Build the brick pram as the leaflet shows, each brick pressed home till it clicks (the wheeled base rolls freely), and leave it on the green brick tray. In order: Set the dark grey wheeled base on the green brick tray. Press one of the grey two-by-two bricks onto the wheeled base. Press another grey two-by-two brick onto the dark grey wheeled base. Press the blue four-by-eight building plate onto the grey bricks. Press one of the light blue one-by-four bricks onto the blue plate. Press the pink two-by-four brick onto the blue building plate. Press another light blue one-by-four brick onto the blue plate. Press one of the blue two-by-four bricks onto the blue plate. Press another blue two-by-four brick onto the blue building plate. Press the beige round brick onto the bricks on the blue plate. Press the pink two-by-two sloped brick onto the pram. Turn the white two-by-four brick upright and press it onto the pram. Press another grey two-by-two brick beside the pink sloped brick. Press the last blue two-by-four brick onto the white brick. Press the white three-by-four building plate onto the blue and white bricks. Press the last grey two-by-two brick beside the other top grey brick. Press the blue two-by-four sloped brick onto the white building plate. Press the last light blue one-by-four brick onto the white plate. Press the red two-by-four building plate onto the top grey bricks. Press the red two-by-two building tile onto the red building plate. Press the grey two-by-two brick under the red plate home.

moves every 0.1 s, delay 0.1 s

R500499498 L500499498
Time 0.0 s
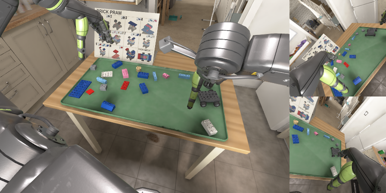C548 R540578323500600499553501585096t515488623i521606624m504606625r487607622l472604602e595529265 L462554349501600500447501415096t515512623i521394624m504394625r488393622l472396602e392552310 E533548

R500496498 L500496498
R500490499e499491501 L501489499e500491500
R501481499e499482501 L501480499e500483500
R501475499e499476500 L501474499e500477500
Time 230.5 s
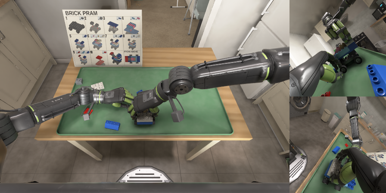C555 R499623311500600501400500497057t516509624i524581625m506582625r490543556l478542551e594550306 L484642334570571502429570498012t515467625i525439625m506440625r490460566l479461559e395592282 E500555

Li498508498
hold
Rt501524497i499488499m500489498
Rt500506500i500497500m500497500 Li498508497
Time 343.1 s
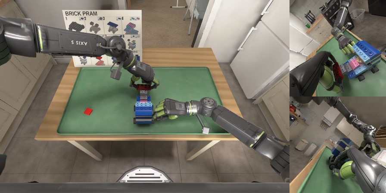C555 R512641319429571499429429498012t515533625i524560625m506560625r490540566l479539559e605606265 L497619343496600500400496501034t513486609i515419611m506455563r490457556l478458551e417539310 E500555

Rm500501500 Lm500501502r500501502l501500501
hold
Lm500501503r500501502l501501502
Rm500502501
Ri499493498
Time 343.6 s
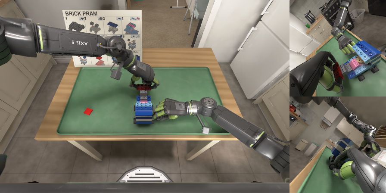C555 R512641319429571499429429498012t515533625i524560625m506560625r490540566l479539559e605606265 L498619343496600500400496502034t513487609i515419611m506456566r490458558l479459553e417540310 E500555

L498507495
L499505496499500501500
L499503497
L499501498
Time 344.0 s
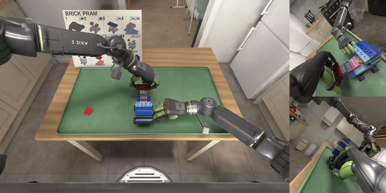C555 R512641319429571499429429498012t515533625i524561625m506560625r490540566l479539559e605606265 L498619343496600500400496502034t514487610i515420612m506456566r490458559l479459553e418539310 E500555

L499500499
Ri498492498 L499500499
hold
hold
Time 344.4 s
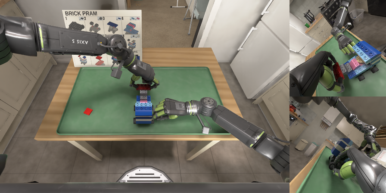C555 R512641319429571499429429498012t515533625i524560626m506560626r490540566l479539559e605606265 L497618343495600499400495502034t515487610i515420612m506456566r490458559l479459553e418539310 E500555

hold
R500500499 L499498498i500503499m500500501r500500501l500500501
R501496499 L499495498t501498500i500501500
R504493499m501501500 L499492499t500501501i500499501m500500499r500500499l500500499
